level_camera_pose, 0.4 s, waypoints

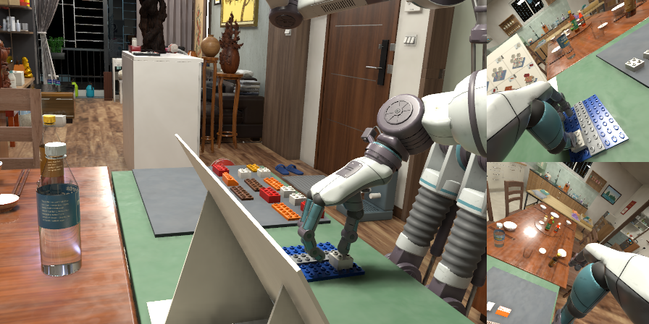R -93 -116 1280, 0 100 0, -98 0 -18, 119, tips 21 -14 152, 30 130 154, 6 130 155. L 171 348 783, -1 100 0, 92 1 38, 36, tips 21 -30 153, 34 -86 155, 8 -86 154. Camera 398, 1 25 97, 100 -5 0
R477471570500600500402500482119t500500500i500500500m500500500 L543587446499600500592501538036t500500500i500500500m500500500

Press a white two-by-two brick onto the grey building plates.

L543590446
